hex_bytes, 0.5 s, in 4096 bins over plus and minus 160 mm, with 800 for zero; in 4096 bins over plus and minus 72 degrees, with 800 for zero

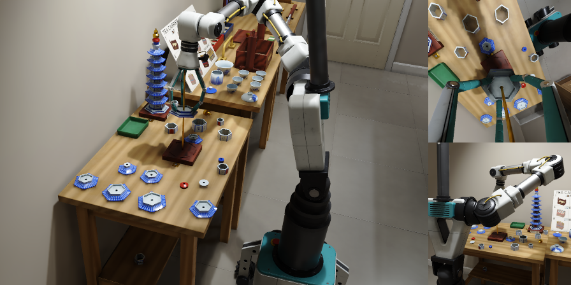R -59 775 1383, -5 99 -16, 23 -14 -96, 57, tips 0 -28 199, 32 16 199, -36 20 199. Base. Camera 979, 3 55 83, 100 -6 0

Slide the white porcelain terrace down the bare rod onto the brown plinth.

863750C3F800800800C1C8008008007FB80F8007FD7EF80B800800800
